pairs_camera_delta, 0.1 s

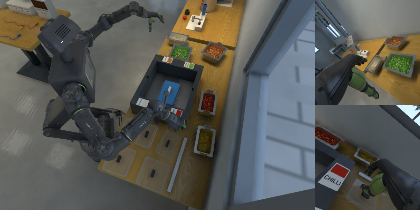R 105 114 1022, 4 45 89, 93 30 -20, 35, tips 15 22 124, 24 72 125, 7 72 125, -10 41 65, -21 39 60. L -7 -584 1337, 28 50 82, -80 60 -9, 96, tips 15 12 123, 21 -106 124, 4 -106 125, -13 -107 122, -28 -104 102. Base. Camera 1065, -1 -54 -84

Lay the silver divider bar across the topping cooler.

R: position x=+5 y=+47 z=-28 rotation rx=-2.0 ry=-0.9 rz=+0.6 grip=-1 thumb thumb_x=+0 thumb_y=+0 thumb_z=+0 index index_x=+0 index_y=+0 index_z=+0 middle middle_x=+0 middle_y=+0 middle_z=+0 ring ring_x=+0 ring_y=+0 ring_z=+0 little little_x=+0 little_y=+0 little_z=+0 | L: position x=+0 y=+0 z=-1
